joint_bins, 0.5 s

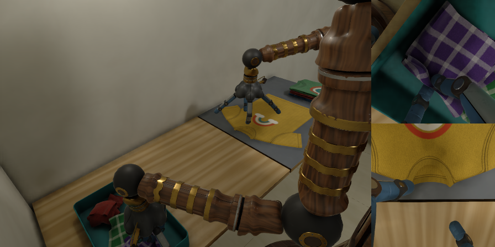R joints 55 55 -111 101 50 -79 -78, 576 -194 124, 1 0 -100, -70 71 -1, 88, tips 0 -53 179, 146 0 157, 0 54 179, -146 0 157. L joints -11 -9 44 102 11 -98 -121, 398 472 43, 0 -9 -100, 1 100 -9, 0, tips 0 9 181, 115 0 177, 0 -10 181, -116 0 177. Torso joints 598. Base. Camera -43 625 778, 67 -48 -57, -63 -78 -8

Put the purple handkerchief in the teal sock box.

128 128 128 128 128 128 128 115 128 128 128 128 128 128 128 128 128 128 128 128 128 126 125 125 131 133 130 0 128 128 128 128 128 128 128 128 128 128 128 128 128 128 128 128
